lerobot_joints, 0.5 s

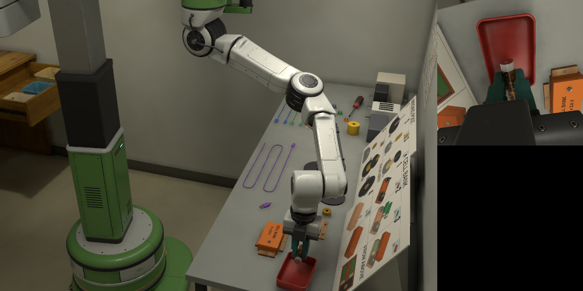R joints 20 74 104 60 -82 -69 19, 662 -462 77, 1 -1 -100, -98 21 -1, 17. Torso joints 534. Base. Camera 594 -1497 1008, -13 86 -50, 99 14 -1
{"j1.pos": 19.7, "j2.pos": 73.6, "j3.pos": 104.5, "j4.pos": 59.9, "j5.pos": -82.1, "j6.pos": -69.1, "j7.pos": 19.0, "grip.pos": 18, "t1.pos": 533.6, "forward.pos": 0.0, "left.pos": 0.0, "turn_left.pos": 0.0}

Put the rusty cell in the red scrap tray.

{"j1.pos": 24.1, "j2.pos": 69.3, "j3.pos": 103.4, "j4.pos": 51.2, "j5.pos": -81.1, "j6.pos": -66.7, "j7.pos": 22.5, "grip.pos": 0, "t1.pos": 533.6, "forward.pos": 0.0, "left.pos": 0.0, "turn_left.pos": 0.0}
